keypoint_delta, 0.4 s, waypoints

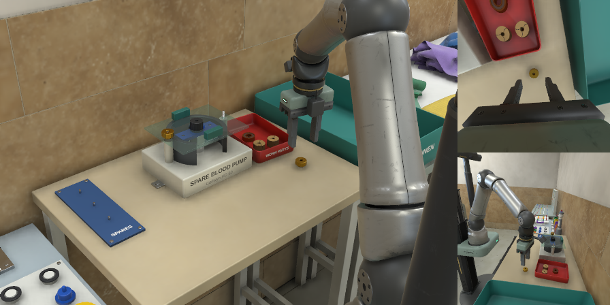R 178 636 1119, 0 100 -1, 90 0 44, 48. Camera 710, 1 52 86, 100 -1 0

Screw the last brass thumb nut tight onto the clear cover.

R500509500501500500501499500
